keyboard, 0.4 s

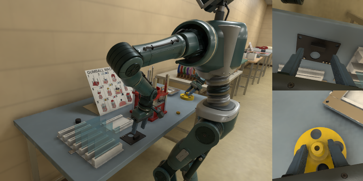R 467 492 1405, -66 74 -11, -17 -1 98, 43. L 41 468 766, -15 98 14, -68 0 -74, 58. Base. Camera 1255, 2 33 94, 100 -6 0

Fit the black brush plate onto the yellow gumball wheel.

R> x43
